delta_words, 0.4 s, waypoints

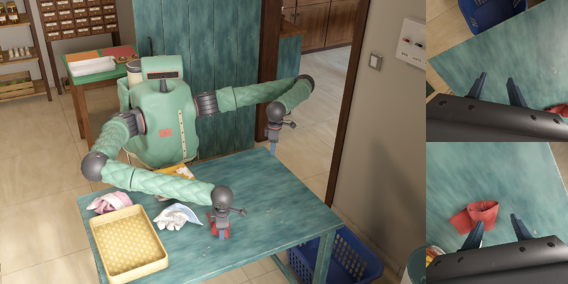R 23 1229 1265, -1 98 19, 5 19 -98, 58. L 277 1121 1689, 0 100 0, -20 0 -98, 44. Base. Camera 1282, 0 54 84, 100 1 0

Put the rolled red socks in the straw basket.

R down 13 away 1 tipnear 2 open 3 L right 0 B500500500
